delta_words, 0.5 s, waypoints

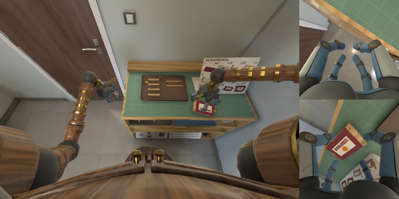R 398 757 411, 10 99 -3, 27 0 96, 116, tips 0 -68 179, 68 0 179, 0 68 179, -68 0 179. L -296 818 503, 24 96 14, 94 -20 -27, 40, tips 0 30 179, 30 0 179, 0 -29 179, -30 0 179. Base. Camera 852, 0 87 50, 100 0 0

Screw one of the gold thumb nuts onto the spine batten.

R left 27 down 1 away 17 ccw 5 tipleft 1 close 18t500511500i489500500m500489500r511500500 L right 0 open 1i500500500m500500500r499500500 B500500500
